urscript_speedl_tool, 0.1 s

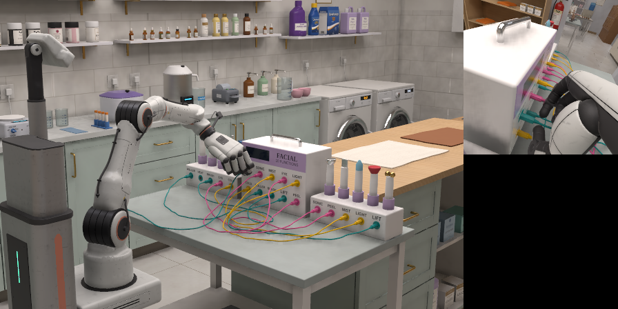R 36 628 2398, 30 93 22, 70 -6 -71, 7, tips 25 47 155, 25 87 156, 9 63 99, -14 58 88, -31 55 81. Base. Camera 746, 0 22 98, 100 0 0

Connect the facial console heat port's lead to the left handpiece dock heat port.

speedl(in_tool([-0.025, -0.006, -0.103, 0.01, 0.01, -0.04]), a=5)
rq_move(231)
set_thumb([0.000, 0.000, 0.000])
set_index([0.000, 0.000, 0.000])
set_middle([-0.005, 0.007, 0.033])
set_ring([0.000, 0.000, 0.000])
set_little([0.000, 0.000, 0.000])
set_base([0.000, 0.000, 0.00])
